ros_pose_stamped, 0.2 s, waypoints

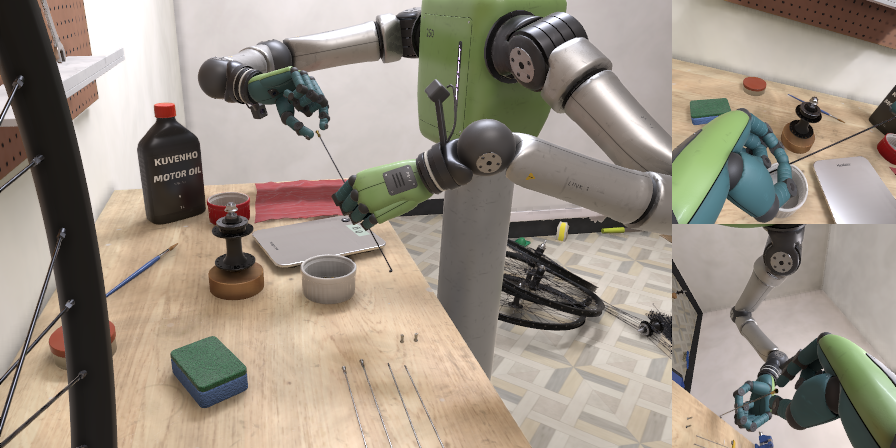R 440 157 252, -13 83 -55, -82 23 53, 3, tips 15 33 124, 16 60 126, 7 43 74, -9 40 66, -22 39 59. L 426 285 159, 11 -76 -64, -99 -14 -1, 0, tips 18 -39 106, 19 -51 108, 7 -44 68, -10 -42 60, -22 -40 54. Camera 742 1043 469, -33 -86 -38, -93 36 0
right_pose: {position: {x: 0.4401, y: 0.1575, z: 0.2517}, orientation: {x: -0.435, y: 0.764, z: 0.445, w: 0.170}}
right_gripper: {position: 0.0033}
right_thumb: {thumb_x: 0.0149, thumb_y: 0.0334, thumb_z: 0.1244}
right_index: {index_x: 0.0157, index_y: 0.0601, index_z: 0.1255}
right_middle: {middle_x: 0.0065, middle_y: 0.0433, middle_z: 0.0742}
right_ring: {ring_x: -0.0095, ring_y: 0.0400, ring_z: 0.0656}
right_little: {little_x: -0.0216, little_y: 0.0389, little_z: 0.0593}
left_pose: {position: {x: 0.4259, y: 0.2849, z: 0.1592}, orientation: {x: 0.681, y: -0.598, z: 0.323, w: 0.274}}
left_gripper: {position: 0.0000}
left_thumb: {thumb_x: 0.0180, thumb_y: -0.0390, thumb_z: 0.1061}
left_index: {index_x: 0.0192, index_y: -0.0510, index_z: 0.1079}
left_middle: {middle_x: 0.0066, middle_y: -0.0439, middle_z: 0.0676}
left_ring: {ring_x: -0.0102, ring_y: -0.0418, ring_z: 0.0602}
left_little: {little_x: -0.0218, little_y: -0.0404, little_z: 0.0543}

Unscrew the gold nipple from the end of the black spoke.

right_pose: {position: {x: 0.4394, y: 0.1558, z: 0.2519}, orientation: {x: -0.225, y: 0.846, z: 0.481, w: 0.053}}
right_gripper: {position: 0.0032}
right_thumb: {thumb_x: 0.0149, thumb_y: 0.0332, thumb_z: 0.1244}
right_index: {index_x: 0.0158, index_y: 0.0605, index_z: 0.1256}
right_middle: {middle_x: 0.0065, middle_y: 0.0433, middle_z: 0.0743}
right_ring: {ring_x: -0.0095, ring_y: 0.0399, ring_z: 0.0655}
right_little: {little_x: -0.0214, little_y: 0.0388, little_z: 0.0593}
left_pose: {position: {x: 0.4258, y: 0.2848, z: 0.1592}, orientation: {x: 0.681, y: -0.598, z: 0.323, w: 0.274}}
left_thumb: {thumb_x: 0.0189, thumb_y: -0.0412, thumb_z: 0.1049}
left_index: {index_x: 0.0196, index_y: -0.0489, index_z: 0.1067}
left_middle: {middle_x: 0.0066, middle_y: -0.0439, middle_z: 0.0678}
left_ring: {ring_x: -0.0103, ring_y: -0.0419, ring_z: 0.0603}
left_little: {little_x: -0.0215, little_y: -0.0404, little_z: 0.0543}
